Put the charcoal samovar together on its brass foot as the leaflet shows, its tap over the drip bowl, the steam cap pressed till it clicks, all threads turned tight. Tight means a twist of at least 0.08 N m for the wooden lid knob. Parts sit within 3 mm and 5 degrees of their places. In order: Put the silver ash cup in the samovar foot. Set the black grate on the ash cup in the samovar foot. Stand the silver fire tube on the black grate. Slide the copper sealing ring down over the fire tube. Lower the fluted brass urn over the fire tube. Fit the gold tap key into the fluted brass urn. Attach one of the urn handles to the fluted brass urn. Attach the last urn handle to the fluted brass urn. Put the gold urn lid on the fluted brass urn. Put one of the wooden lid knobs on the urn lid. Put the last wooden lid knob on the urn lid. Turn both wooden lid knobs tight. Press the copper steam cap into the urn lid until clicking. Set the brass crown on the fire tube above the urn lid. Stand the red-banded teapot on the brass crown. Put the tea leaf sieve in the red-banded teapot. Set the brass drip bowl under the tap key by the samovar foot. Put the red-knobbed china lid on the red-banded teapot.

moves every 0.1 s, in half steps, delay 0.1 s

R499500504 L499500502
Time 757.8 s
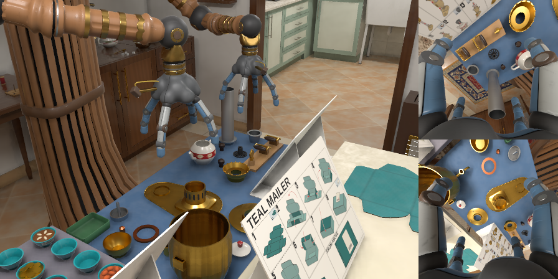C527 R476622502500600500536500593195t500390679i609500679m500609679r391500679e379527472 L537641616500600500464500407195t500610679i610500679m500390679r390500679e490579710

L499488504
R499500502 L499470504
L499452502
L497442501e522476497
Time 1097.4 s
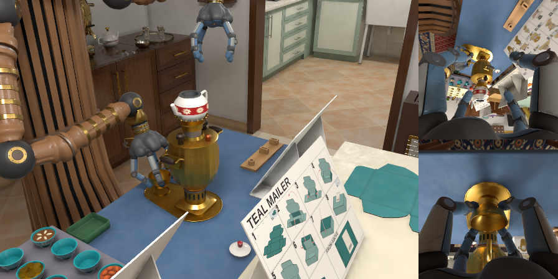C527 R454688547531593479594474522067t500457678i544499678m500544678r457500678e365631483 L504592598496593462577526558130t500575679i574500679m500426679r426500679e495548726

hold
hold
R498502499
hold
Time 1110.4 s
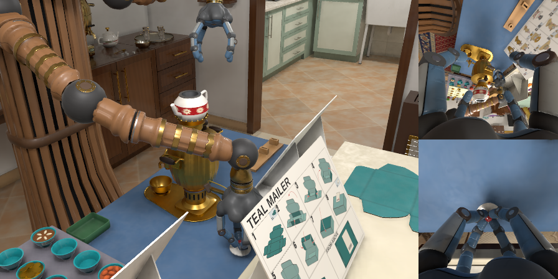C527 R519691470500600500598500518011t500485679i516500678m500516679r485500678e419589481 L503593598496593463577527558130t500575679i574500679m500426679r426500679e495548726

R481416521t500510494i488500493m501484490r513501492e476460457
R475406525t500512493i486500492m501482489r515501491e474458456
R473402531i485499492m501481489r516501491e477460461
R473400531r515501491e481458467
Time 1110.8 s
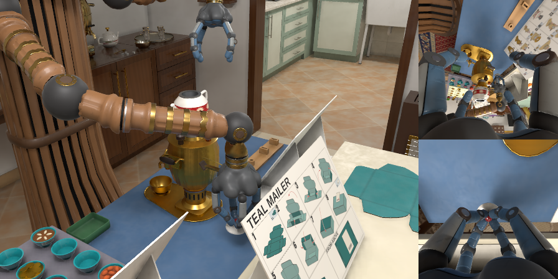C527 R515673474501600499598499518010t500486678i516500678m500516679r485500678e412581470 L503592598496593462577527558130t500575679i574500679m500426679r426500679e495548726

R474398529e486456472
R476398530e490456478
R475400532e494456481
R476400530e495454484
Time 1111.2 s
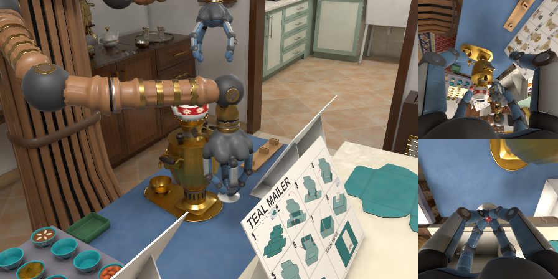C527 R511654479501600499598499518010t500486678i515500678m500515679r485500678e407572462 L503592598496593462577527558130t500575679i574500679m500426679r426500679e495548726

R476398530e500454487
R476398530e503454490
R475398532e501448490
R476398534
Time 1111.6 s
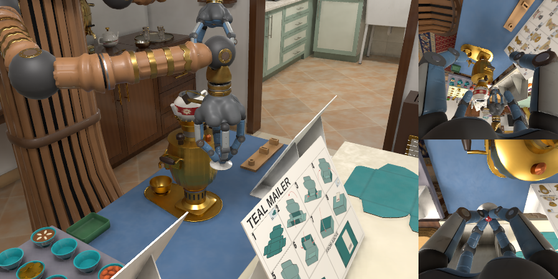C527 R505629487501600499598499518010t500486678i515500678m500515679r485500678e404563458 L503593598496593462577527558130t500575679i574500679m500426679r426500679e495549726

R476400534
R475402538e510452501
R474402542e508442501
R472406548
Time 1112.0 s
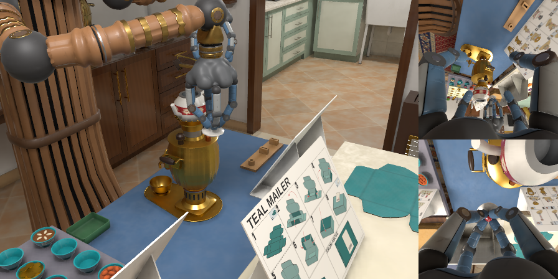C527 R500607495501600500598499518010t500486678i515500678m500515679r485500678e404553456 L503592598496593463577527558130t500575679i574500679m500426679r426500679e495548726

R469414557e509420505
R464430570e508418507
R459446581e509420511
R457472587e509444511
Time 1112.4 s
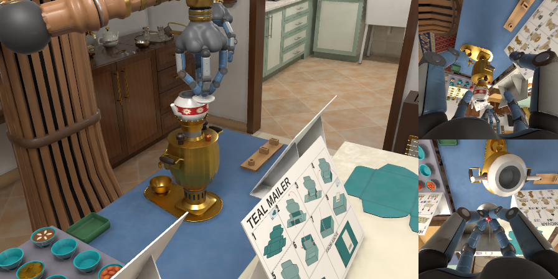C527 R494589507501600499598499518010t500486678i515500678m500515679r485500678e404537456 L503592598496593463577527558130t500575679i574500679m500426679r426500679e495548726

R458488583
R467500563
R478504541
R489504520
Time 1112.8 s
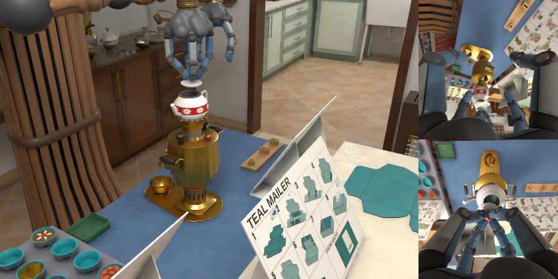C527 R486585524501600499598500518010t500486678i515500678m500515679r485500678e406530458 L503592599496593462577527558130t500575679i574500679m500426679r426500679e495548726

Rt500509495i492500495m501486492r509501495
R496500501
hold
hold
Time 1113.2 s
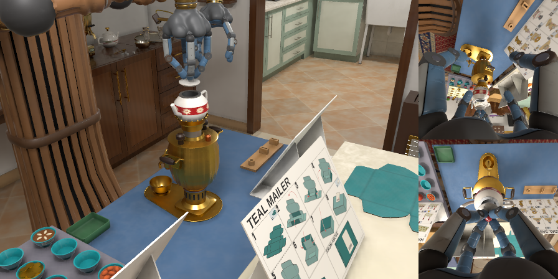C527 R485586526500600500598500518010t500486678i516500678m500516679r485500678e407530458 L503592598496593463577527558130t500575679i574500679m500426679r426500679e495548726

hold
hold
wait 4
R497514501
R497528501
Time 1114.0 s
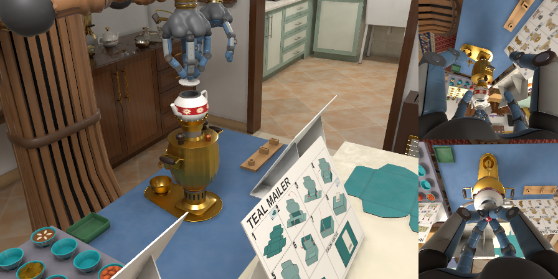C527 R485586527500600500598500518010t500486678i516500678m500516679r485500678e407530458 L503592598496593463577527558130t500575679i574500679m500426679r426500679e495548726

R497532501
R496528499e502508501
R496522499
R496516499501500498500
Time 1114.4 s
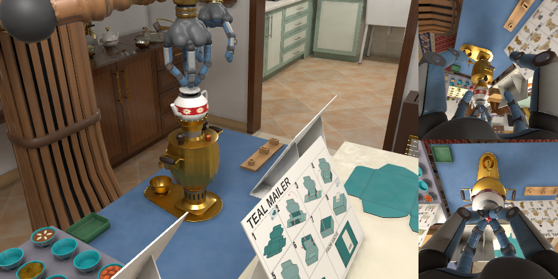C527 R485592527500600500598500518010t500486678i516500678m500516679r485500678e407533458 L503593598496593463577527558130t500575679i574500679m500426679r426500679e495548726

R496510501i492500496m501485491
hold
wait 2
R498502499t500505498i496500498m500492496r504500498
Rt500499500i499500500m500499500r501500500
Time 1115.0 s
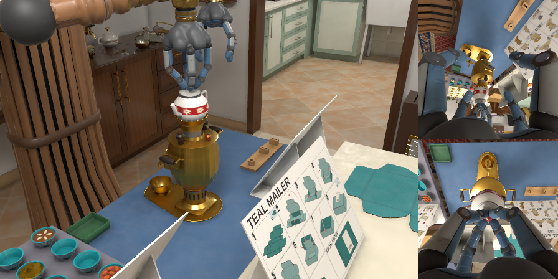C527 R485594527500600500598499518010t500486678i516500678m500516679r485500678e407535458 L503592598496593463577527558130t500575679i574500679m500426679r426500679e495548726

Ri501500500m500501500r499500500
R496500499t500498500i502500500m500502500r498500500
Rt500498499i502500499m500502499r498500499
Rt500497499i503500499m500503499r497500499
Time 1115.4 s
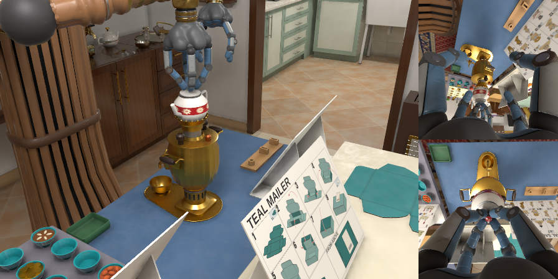C527 R485594527500600500598500518015t500483679i518500678m500518679r483500678e407535458 L503592598496593463577527558130t500575679i574500679m500426679r426500679e495548726

Rt500493500i507500500m500507500r493500500
Ri506500501
hold
Rt500498500r497500501
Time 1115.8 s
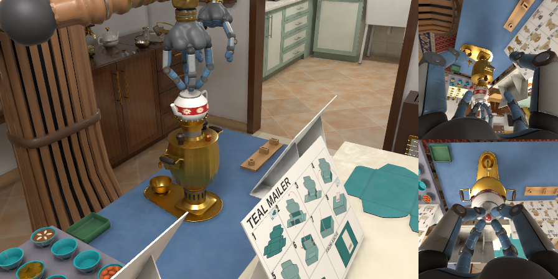C527 R485594527500600500598499518027t500477679i523500678m500523679r477500678e407535458 L503592598496593463577527558130t500575679i574500679m500426679r426500679e495548726

R496490499
R496468499t500499500
R494458498501496498500t500494500i506500500m500505500r494500500
R491466495501490496500t500489500i512500500m500511500r489500500
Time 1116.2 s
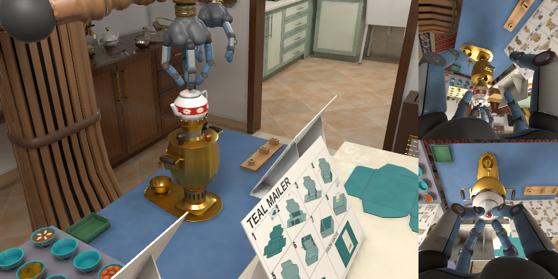C527 R485589527501600501598499518030t500475679i524500678m500525679r476500679e406533458 L503592598496593463577527558130t500575679i574500679m500426679r426500679e495548726

R481478487502480494500t500484500i516500500m500516500r484500500e477492486
R471482480504468489500t500483500i518500500m500519500r482500500e461502477
R458488474505458485500t500482500i519500501m500519500r481500500e436514462
R445494463505452485500t500482500i519500500m500519500r480500500
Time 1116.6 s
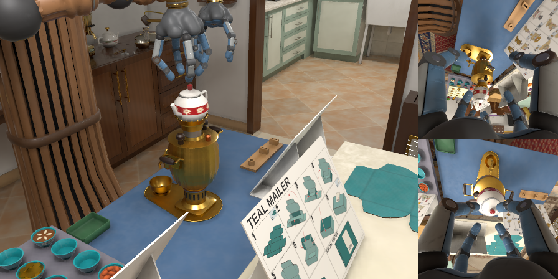C527 R481584524507600503593493537065t500457679i541500678m500542679r459500678e401532454 L503593598496593462577527558130t500575679i574500679m500426679r426500679e495548726

R431500452503452484500t500482500i520500500m500519500r480500500
R421506445502452482500t500482500i519500500m500519500r481500500
R412512440500454481500t500482500i519500500m500519500r481500500e371550458
R409514437499460483500
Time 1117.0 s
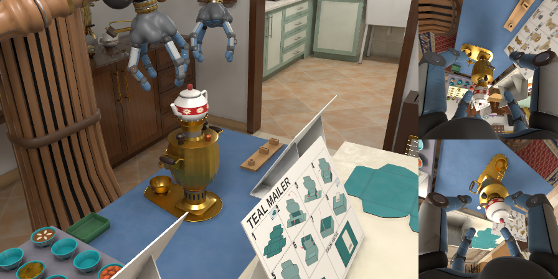C527 R466584513518598509571480567109t500435679i564500679m500564679r436500679e379541444 L503592598496593462577527558130t500575679i574500679m500426679r426500679e495548726

R412516435499464485500
R412518434498466487500
R412520434497470489500e366552505
R414520434497472491500e370548512
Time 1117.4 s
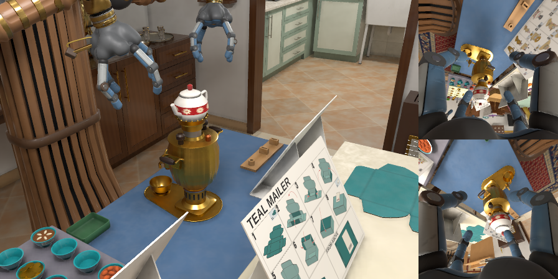C527 R447588499527595514547474584129t500425679i574500679m500574679r426500679e347554439 L503592598496593462577527558130t500575679i574500679m500426679r426500679e495549726

R417520437495474490500e377548521
R422518441497478491500e388548529
R436514452496484492500
R454512466497488495500
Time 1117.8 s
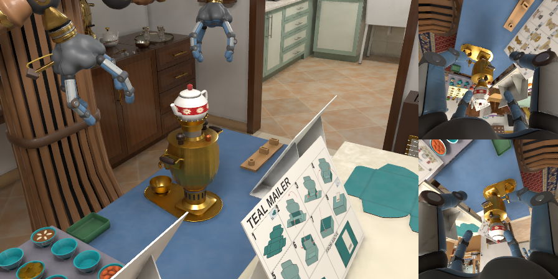C527 R430591486533593518529473592129t500425679i574500679m500574679r426500679e318566444 L503592598496593462577526558130t500575679i574500679m500426679r426500679e495549726

R475508481
R490504492
R498502499499500502500
hold
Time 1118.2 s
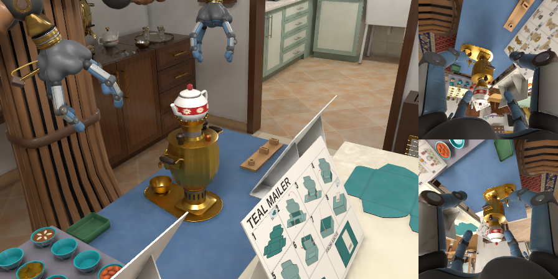C527 R425592482533592518524473593129t500425679i574500679m500574679r426500679e309571448 L503592598496593463577526558130t500575679i574500679m500426679r426500679e495549726

hold
hold
hold
R499502504
hold
